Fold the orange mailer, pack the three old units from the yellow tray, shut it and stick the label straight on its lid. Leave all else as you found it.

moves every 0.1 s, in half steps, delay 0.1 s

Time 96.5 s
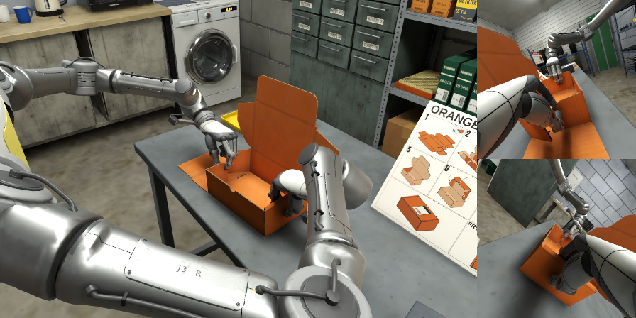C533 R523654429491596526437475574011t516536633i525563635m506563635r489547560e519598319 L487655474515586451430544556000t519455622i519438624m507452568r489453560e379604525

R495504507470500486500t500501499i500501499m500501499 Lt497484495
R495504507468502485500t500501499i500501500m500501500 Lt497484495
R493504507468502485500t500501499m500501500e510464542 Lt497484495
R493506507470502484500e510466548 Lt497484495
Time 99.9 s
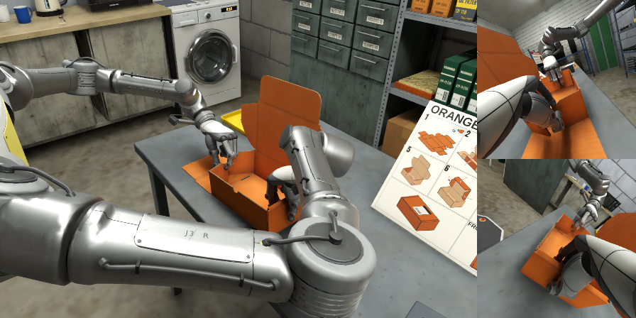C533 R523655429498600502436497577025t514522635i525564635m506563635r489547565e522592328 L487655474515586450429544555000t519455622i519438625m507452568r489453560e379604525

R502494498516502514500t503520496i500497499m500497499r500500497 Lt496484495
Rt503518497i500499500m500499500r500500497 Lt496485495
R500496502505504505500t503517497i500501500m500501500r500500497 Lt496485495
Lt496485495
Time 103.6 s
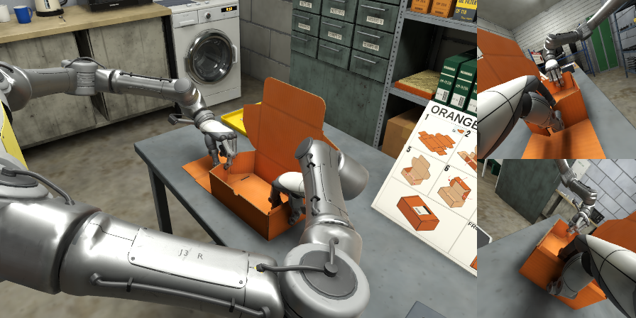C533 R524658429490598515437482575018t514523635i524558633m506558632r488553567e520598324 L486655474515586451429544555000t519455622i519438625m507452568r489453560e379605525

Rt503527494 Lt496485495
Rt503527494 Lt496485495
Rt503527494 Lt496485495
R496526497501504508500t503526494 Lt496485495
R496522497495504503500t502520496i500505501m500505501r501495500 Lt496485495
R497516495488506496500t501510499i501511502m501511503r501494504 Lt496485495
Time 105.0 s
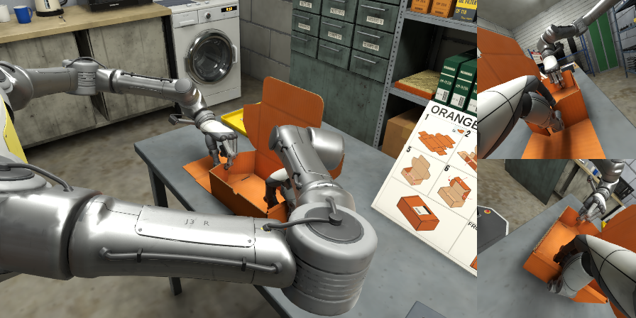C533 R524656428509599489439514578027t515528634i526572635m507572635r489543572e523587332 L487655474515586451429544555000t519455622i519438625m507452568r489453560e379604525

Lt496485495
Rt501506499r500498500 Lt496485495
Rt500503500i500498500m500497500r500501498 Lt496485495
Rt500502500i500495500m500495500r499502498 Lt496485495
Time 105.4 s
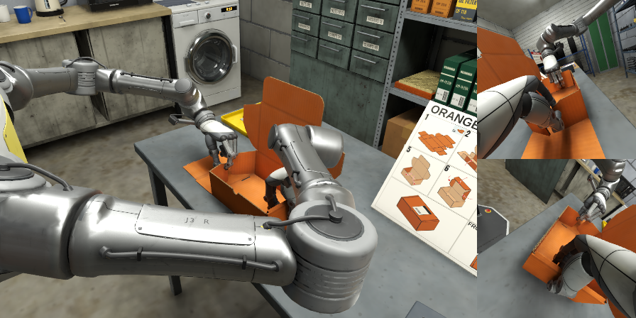C533 R524656428509599489439514578028t515528634i526571635m507572635r490541573e523587332 L487655474515586450429544555000t519455622i519438625m507452568r489453560e379604525

R500500498m500495500 Lt496485495
R501500496500500500500i500499500m500499500 Lt496485495
R501498496t501513497i499497499m499496498r500500498 Lt496485495
R503498496t502524493i498491497m499491496r500500497 Lt496485495
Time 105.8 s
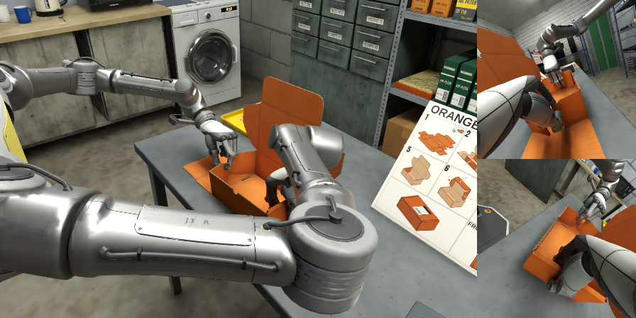C533 R524656427509599489439514578023t515529635i526568636m507568636r489544572e523587331 L487655474515586450429544555000t519454622i519438625m507452568r489453560e379604525

R503500496t503532488i498486495m499486494 Lt496485495
R503500496t503530488m500490495r500500497 Lt496485495
Rt503530488m500492497r500500497 Lt496485495
Rt502529488r500500497 Lt496485495
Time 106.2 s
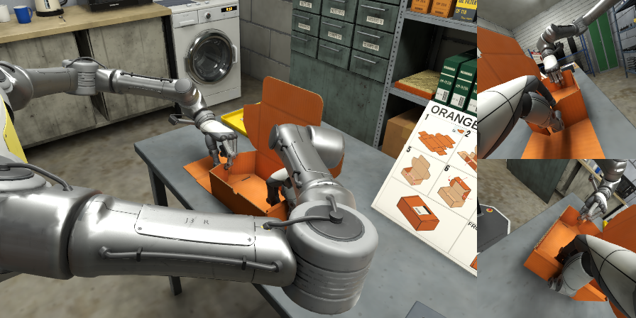C533 R525656426510599488438515577010t516534633i525561633m506561633r489546571e523587331 L487655474515586450429544555000t519454622i519438625m507452568r489453560e379604525

Rt502528489r500500497 Lt496485495
Rt502528489r500500497 Lt496485495
Rt501528489r500500497 Lt496485495
Rt501528489r500500497 Lt496485495
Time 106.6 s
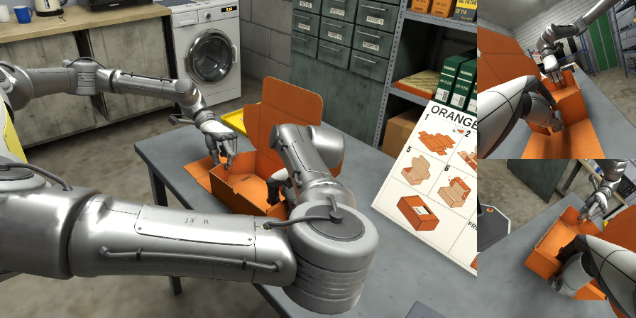C533 R525656426510599488438515577009t516536633i525561633m507561633r488548570e523586331 L487655474515586450429544555000t519454622i519438625m507452568r489453560e379604525

R498498500502502502500t501527489r500500497 Lt496485495
Rt501527489r500500496 Lt496485495
Rt500527489 Lt496485495
R498500502504502503500t500527489r500500497 Lt496485495
R500498500509502507500t500527489 Lt496485495
R500496498514502512500t500527489 Lt496485495
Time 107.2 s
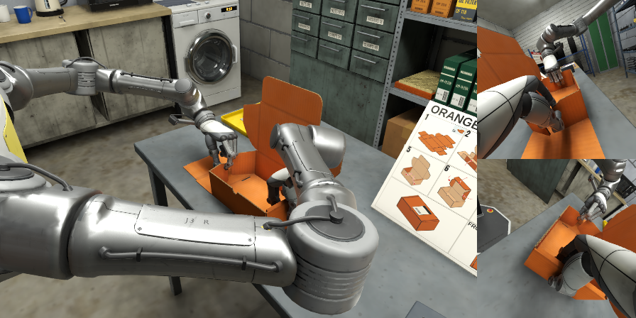C533 R525656426508599489438514577009t516536633i525561633m507561633r488551568e523587330 L487655474515586450429544555000t519454622i519438625m507452568r489453560e379604525

R501494496522502517500t500527489 Lt496485495
R503492496529502522500t500528489 Lt496485495
R505490497531502524500t500528489i499494498m499495497 Lt496485495
R505490497529504524500t500530488i499496499 Lt496485495
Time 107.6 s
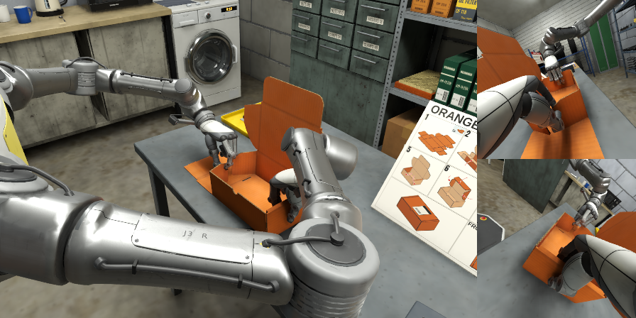C533 R525655426496600503437495577011t515532634i524560633m507559633r488553570e521592324 L487655474515586450429544555000t519454622i519438625m507452568r489453560e379604525

R505490497526504520500t500533487m500497498e490528470 Lt496485495
R504492499520504513500t500535487i500497499m500498499e493520479 Lt496485495
Rt501536487 Lt496485495
R500494502t501537486 Lt496485495
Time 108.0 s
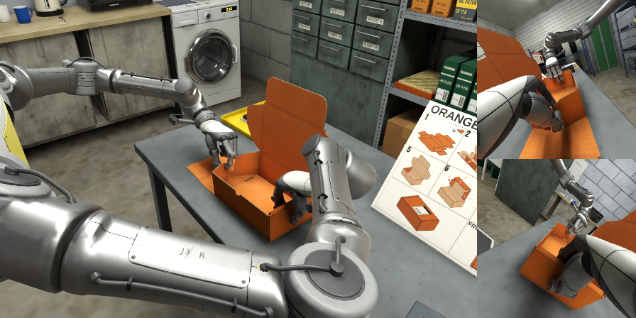C533 R525654426487598515438480576016t515527635i525560633m506559633r488554571e520595321 L487655474515586450429544555000t519454622i519437625m507452568r489453560e379604525

Rt500537487 Lt496485495
Rt500537486m500498499 Lt496485495
Rt500537486 Lt496485495
Rt500537486 Lt496485495
R498496502506506503500t499523494i500498500m500499500r500498497 Lt496485495
R495502503497506495500t500504499i500499500m500499500r500499499 Lt496485495
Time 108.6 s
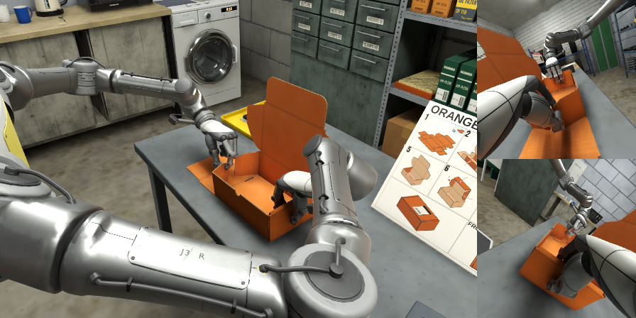C533 R525654426488598515438481576017t515527635i525560634m506560633r488554571e520595321 L487655474515586450429544555000t519454622i519438625m507452568r489453560e379604525

R491506505487508488500t500499500i500501500m500501500r500500499 Lt496485495
R487510508480508483500r500500501 Lt496485495
R487512508474506480500t500499500i500502500m500502500r500500501 Lt496485495
R488510511471502478500 Lt496485495
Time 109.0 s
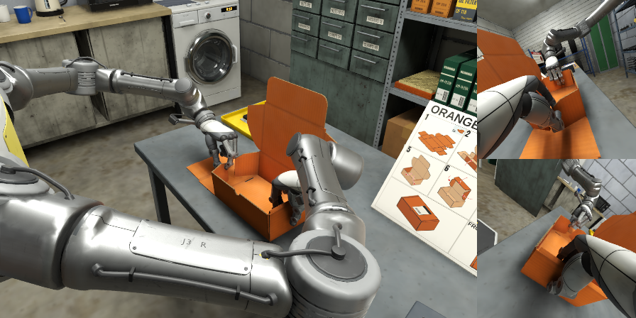C533 R524656426498600502440497580021t514524635i525561634m506561633r487554571e521591323 L487655474515586450429544555000t519454622i519438625m507452568r489453560e379604525

R488504513474500480500t500498499i500504500m500504500 Lt496485495
R488494513484500488500t500498499i500510501m500512501r501496500 Lt496485495
R488488513495500495500t500501499i500511501m500515501r501494501 Lt496485495
R488486511506500503500t501505499i501509501m500511501r501494501 Lt496485495
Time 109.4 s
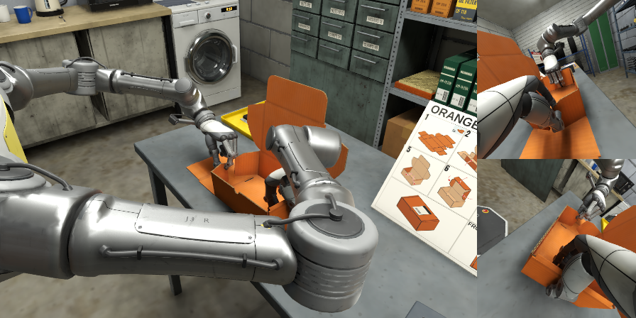C533 R523656428509599487442516580035t513518634i525569634m506570634r488551572e523586331 L487655474515586450429544555000t519454622i519438625m507452568r489453560e379604525

R491486509516500512500t501508499i501506501m500503501r501495499e498506482 Lt496484494
R495490505526500518500i500500501r501496499 Lt496484494
R495494503528500520500t501515498i499495499m500496499r500498498 Lt496484494
R495496503528500520500t502524496i499491498m500493498r500500497 Lt496484494
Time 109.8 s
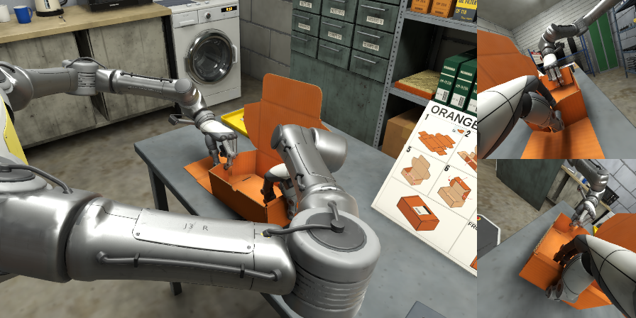C533 R521653430498600502441497581042t513516634i525574635m506575634r489545572e522589327 L487655474515586451429544555000t519454622i519438624m507452568r489453560e379605525

R497496504522500515500t503531494i499490498m500491498 Lt496484494
R497498504513502510500t503531494 Lt496484494
R497498504t503529494i500498499m500498499r500499496 Lt496484494
Rt502510500i501511502m500509503r500497501 Lt496485494
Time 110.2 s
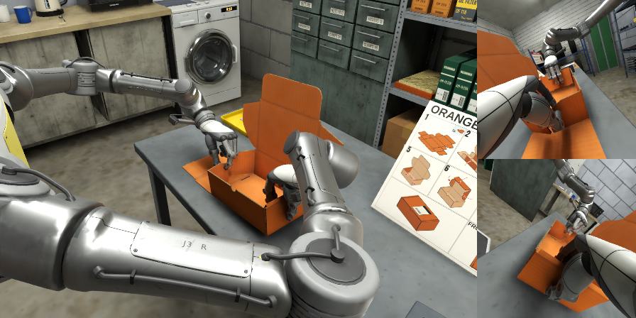C533 R521653430491599511441486580033t513517634i524564633m506567632r489548572e521593324 L487655474515586451429544555000t519454622i519438624m507452568r489453560e379604525

Rt502511499r500496501 Lt496485494
R498500502500502500500t501507500i501505502m500504502r501495499 Lt496484494
R498508498496500497500t502515498i500496499m500496499r501497497 Lt496484494
R498514498493498495500t503525496i499490498m500490497r500499496 Lt496484495
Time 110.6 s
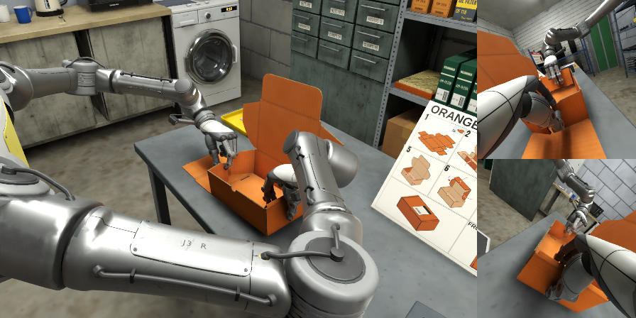C533 R521654430493599510441488580041t513515635i526572635m506573635r489545573e521592324 L487655474515586451429544555000t519454622i519438624m507452568r489453560e379604525

R500518498489500492500t504536491i498487496m500487495 Lt496484494
R500520498487500490500t504538490i499489497m500489496r500500497 Lt496484494
R498520498487500490500t504535490i499492498m500493498r500500497 Lt496484494
R498516498484500488500t503531491r500500497 Lt496485495
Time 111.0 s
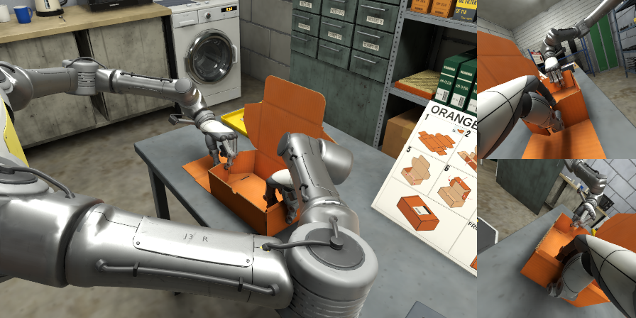C533 R522658429500600500439500579022t514525634i525563633m507563632r489547570e522591327 L487655474515586451429544555000t519455621i519438624m507452568r489453560e379604525

R498512500478500485500t502525493i499495499m499496499r500500497 Lt496485495
R498510498474500482500t501519495i500498499m499498500r500500497e505474535 Lt496484495
R498510498472500480500t500513497i501500500m500500501r500500497 Lt496484495
R501512496473500478500t499507498i500502501m500502501 Lt496484495
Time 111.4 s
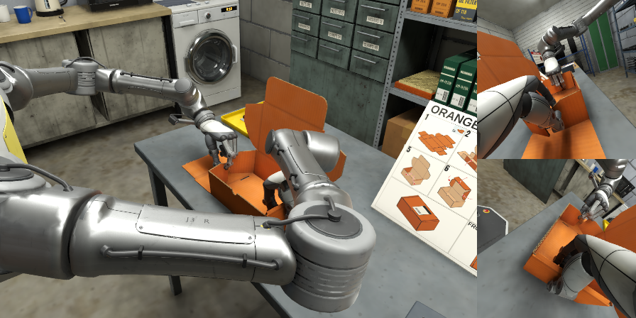C533 R522659428512598484440520578023t515527634i525565633m506567633r489547566e523586335 L487655474515586451429544555000t519455622i519438625m507452568r489453560e379604525

R503510494474500480500t499505499i500502501m500501501r500501497 Lt496485495
R503508494480500485500t499504499 Lt496485495
R503508494489500490500t499507499i500496499m500494499r500500498 Lt496484495
Rt499513497i499491498m500489497r500499499 Lt496484495
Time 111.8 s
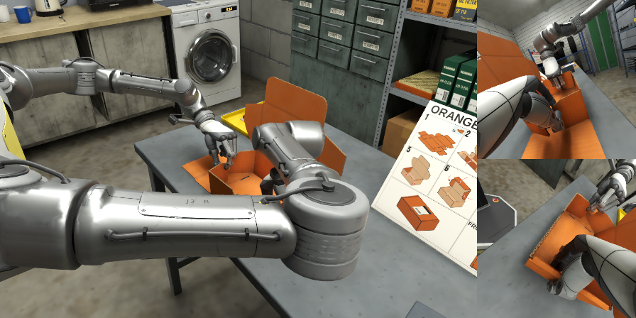C533 R523659428520594473442533575027t515527634i525569634m506571634r489548563e523584340 L487655474515586451429544555000t519455622i519438625m507452568r489453560e379604525

Rt500519495i498487496m500486495r500499498 Lt496485495
Rt500518495 Lt496485495
Rt500520494i498486496m499484494 Lt496484495
Rt500522493i498485495m499483493r500500499 Lt496484495
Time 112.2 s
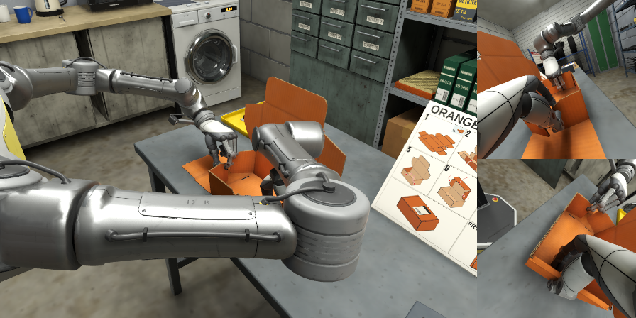C533 R523660428520594474443533575024t515529633i525568634m507570634r489547561e523584340 L487655474515586451429544555000t519455622i519438625m507452568r489453560e379604525

R503506492t500522493 Lt496484495
R503506490494500497500t500522493 Lt496485495
Rt499522494 Lt496485495
R503504492496500497500t499522494 Lt496484495
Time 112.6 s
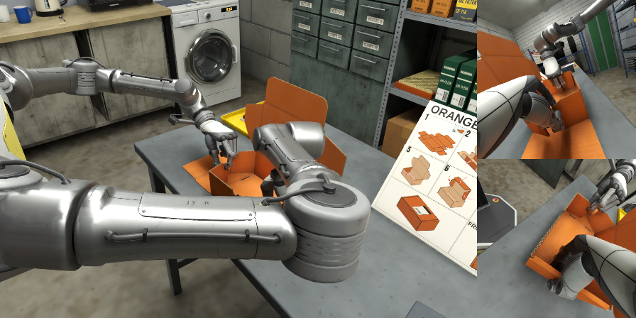C533 R523660427520595474442533575023t515530633i525568634m507570634r489547560e523584339 L487655474515586451429544555000t519455622i519438625m507452568r489453560e379604525

R505504493t499522494 Lt496484495
Rt499521494 Lt496484495
Rt499521493 Lt496485495
Rt499521493m499483492 Lt496484495
Rt498521493 Lt496484495
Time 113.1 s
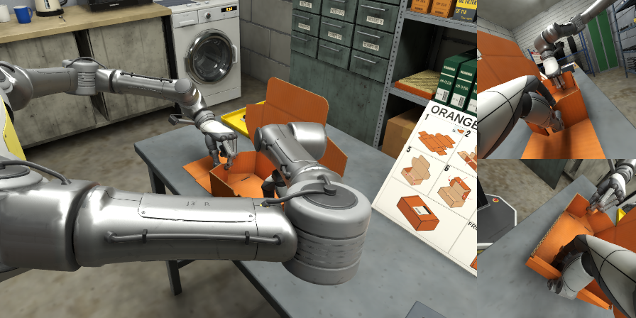C533 R524659427519595474442532575022t515530633i525568634m507570634r489547560e523584339 L487655474515586451429544555000t519455622i519438625m507452568r489453560e379604525

Rt498521494 Lt496484495
Rt498520494 Lt496485495
Rt498520494 Lt497488496i505521486
Rt498520494i498485495 L496504499t499496499i502508496
Rt498520494m499482492 Lt500501500i500500501
Rt498520494 L496502499i500500499
Rt497520494 L496498499t500501500i500500499
Rt497521494 L496488499t500501500i500499499
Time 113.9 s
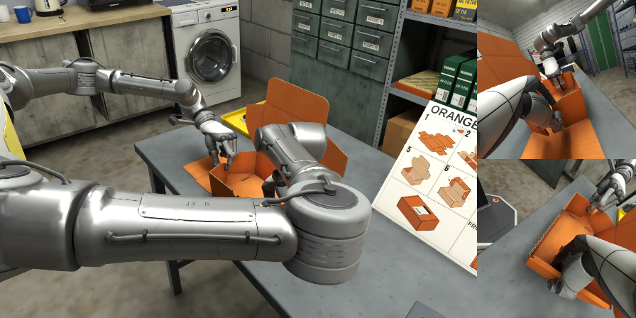C533 R524660427519595474442532575022t515530633i525567634m506569634r489547560e523584339 L486655474515586450430544555000t519456622i519436625m507452568r489453560e379605525

Rt497521494 L494474499t500503500i500497500
Rt497521494 L496458497502500500500t498509500i499494500m500501503r500502503e505466509
Rt497521494m500483492 L499450494506502501500t498510500i499494499m500500506r500501505e513456510
Rt497521494 L508454487514504500500i500498499m500500506r500501506e527450508
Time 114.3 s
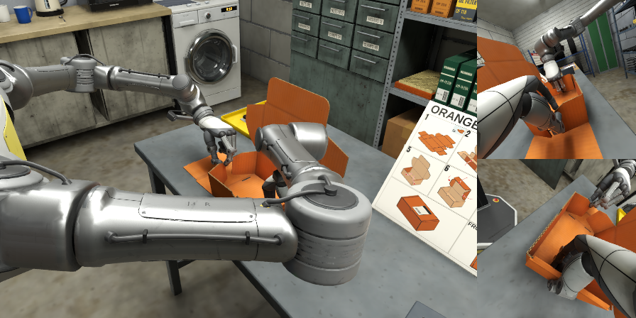C533 R524660427519595474442532575022t515530633i525567634m506569634r489547560e523584339 L486648473515586451430544556004t518462622i518431625m507453570r489454562e378598527

Rt496521494 L517466482524506501500m500500507r500501506
Rt496521494 L523476477530508502500m500501506r500501505
Rt496521494 L526482473534510503500i500501500r500502504
Rt496520494 L528488472536510503500m500500502
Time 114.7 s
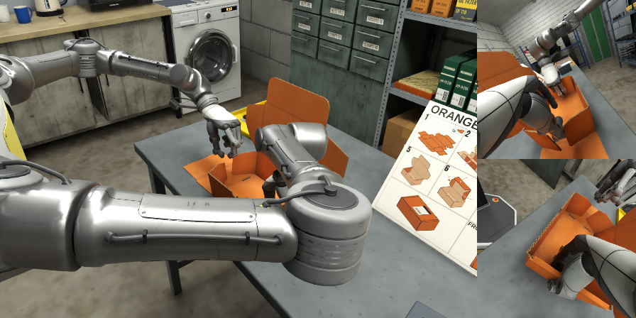C533 R524660427519595474442532575022t515530633i525566634m507568634r489547560e523584338 L490642470511594467432532567009t517467622i518430624m507453579r489455569e387586528

Rt496520494 L530494470536510503500
Rt496520494 L533512464533508507500
Rt496520494 L535532462529504510500
Rt496520494m499483491 L531538466523502511500e577494466
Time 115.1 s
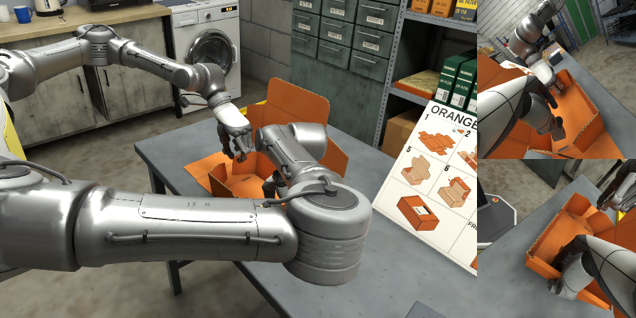C533 R524660427519595474442532575022t515529633i525566634m507568634r489547560e523584338 L497643463505599491436510576009t517467622i518431624m507453580r489457571e403580523

Rt495520494 L522532475515500508500e558500472
Rt495520494 L510518487e535500483
Rt495521494 L501508496502500500500e515502492
Rt495521494
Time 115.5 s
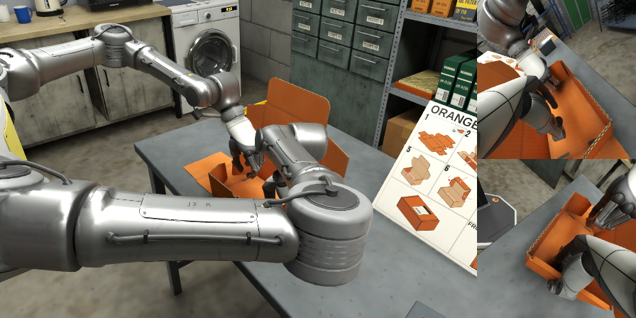C533 R524660426519595474442532575021t515529633i525566634m507567633r489547560e523584339 L501649459500600500436500577009t517467622i518431624m507453580r489457571e410579519

Rt495521494i498487495
Rt495521494 Lt500499500i500502500
Rt495521494 L496508501t501496500i501505500
Rt495521494 L496518501
Rt495521494 L498530502t501496500i501505500
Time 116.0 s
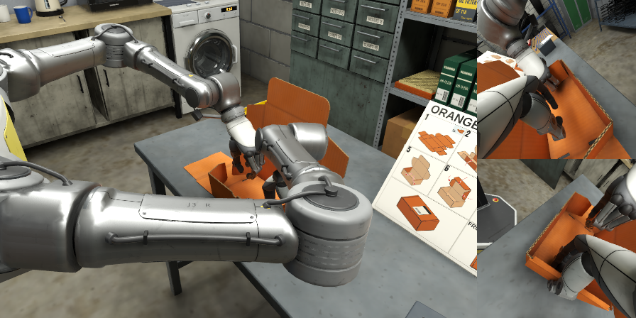C533 R524660426519595474442532575021t515529633i525566634m507567633r489547560e523584338 L501650459500600500436500577005t517465622i519434624m507453580r489457571e410580519

Rt495521494 L498540500t501496500i500505500
Rt495521494 L498546500t501496500i500505500
Rt495521495 L498546500t500496501i500505500
Rt495521495 L498540500t501496501i501505500
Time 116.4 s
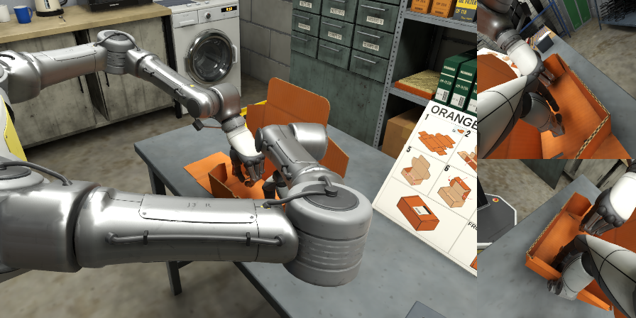C533 R524660426519595474442532575021t515529633i525566634m507567633r489547560e523584338 L501658459500600500436500577000t518460622i519439624m507453580r489457571e411585519

Rt495521494 L498532502t501495500
Rt495521494 L496526501t500497499i500502499
Rt495521494 L498522500t501494498i501507497m500500499r500500499
Rt495521494 L498522500t500496499i500504498m500500496r500500497
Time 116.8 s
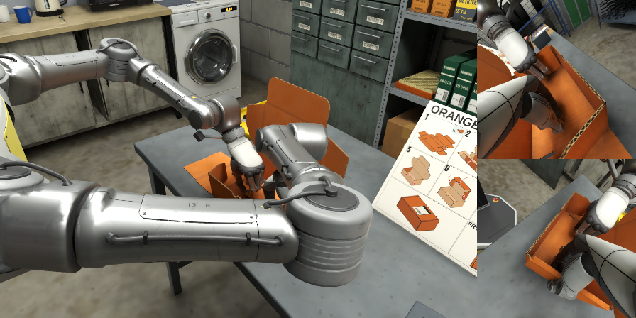C533 R524660426519595474442532575021t515529633i525566634m507567633r489547560e523584338 L501666459500600500436500577000t518456623i520443624m507453580r489457571e411590517

Rt495521494 L496524501r500500497
Rt495521494 L495528503t501493498i501506498m500500497r500500497
Rt495521494 L495530503t501488496i502510496m500500497r500500497
Rt495521494 Lt501487496i502511495m500500497r500500497
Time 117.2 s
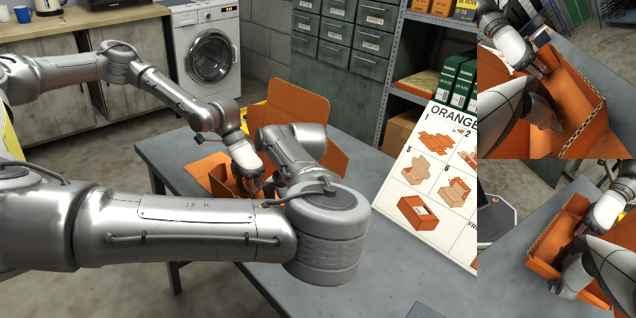C533 R524660426519595474442532575021t515529633i525566634m507567633r489547560e523584339 L502666459501600500436501577000t519457621i520445622m507453576r489457568e411591517

Rt495521494 Lt501488497i501510496m500500497r500499497
Rt495521494 Lt501488497m500500497r500499497
Rt495521494 Lt501488497m500500497r500499497
Rt496516496i499490496m499488494 Lt501488497m500500497
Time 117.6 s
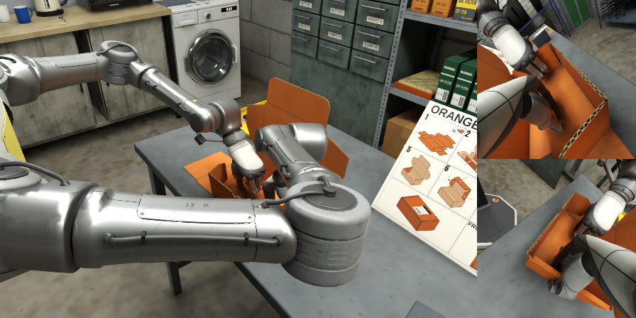C533 R524660426519595474442532575021t515529633i525566634m507567633r489547560e523584339 L502667459501600500436501577000t519456620i520446621m507453571r489456563e412591517

R496504499t498505499i500496499m500496498 Lt499503502i499497503m499500509r500501509
R496504501t500499500i500501500m500501500 Lt500500502i500499503
R496504501
R494506501t500501500i500501500 Lt500500502i499499503
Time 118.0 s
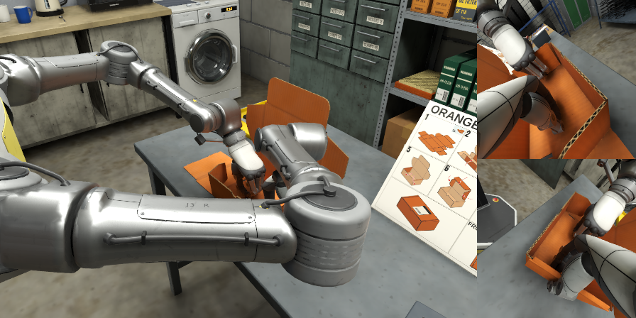C533 R524660426519595474442532575025t515526633i525567634m507568632r489547560e523584339 L502667459501600500436501577000t519457620i520446620m507453578r489457570e412591517

R494504503
R493500505
R494490503500500500500t501504499i500499500 Lt499504502i499496503
R494478503502500500500t501505499 Lt500500501i500500501m500500499r500500499
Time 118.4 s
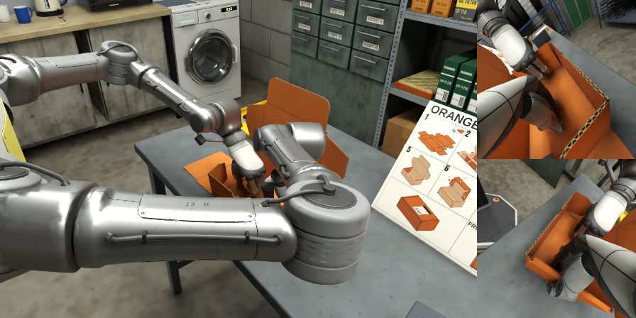C533 R524660427520594473443533575029t514523633i525568634m507569633r489547560e523584340 L502667459501600500437500577000t519457620i520446620m506453579r489457571e412591517

R495468503504500503500t501506500 Lt500495499i501503499m500500496r500500497
R497466504505500505500t501505500i499497500 Lt500493499i501506498
R500472502513500510500t501506499i499497499 Lt500493499m500500497r500500497
R500484498520500515500 Lt500493499m500500497r500500497
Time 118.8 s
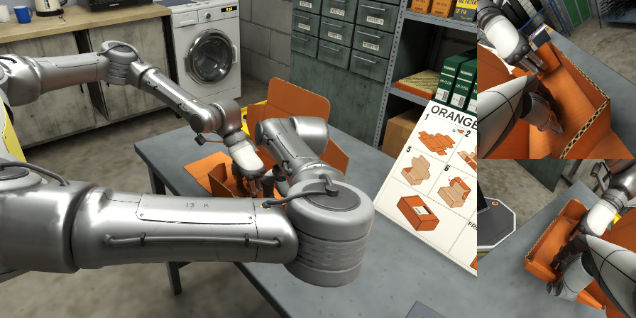C533 R523654427516596478441527576028t514524634i525568635m507568633r489547560e523582335 L502667459501600500436500577000t519457619i521446620m506453576r489457569e412591517

R503492496526502520500t501507498e497514451 Lt500493499m500500497r500500497
R503496496529500522500 Lt500493499m500500497r500500497
R503498496529500522500t501507498 Lt500493499m500500497r500499497
R500498498529500522500t501507499 Lt500493499m500500497r500499497
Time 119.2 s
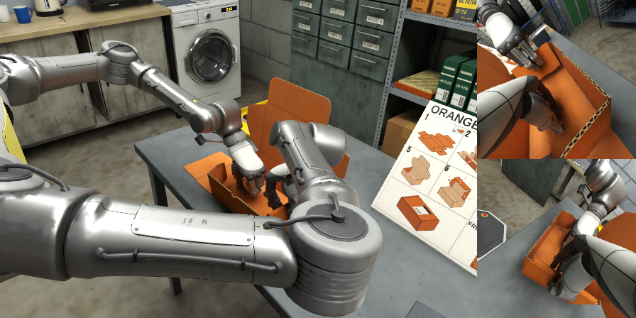C533 R523652427504600495439506579026t515526633i525567634m507568633r489547560e523585328 L502667459501600500436500577000t519457619i521446620m507453573r489457565e412591517

R500500498526500520500t501507499 Lt500493499m500500497r500499497
R500500500518500515500t501508499 Lt500493499m500499497r500499498
R500502502509500509500 Lt500493499
R498504502503500505500 Lt500493499r500498499
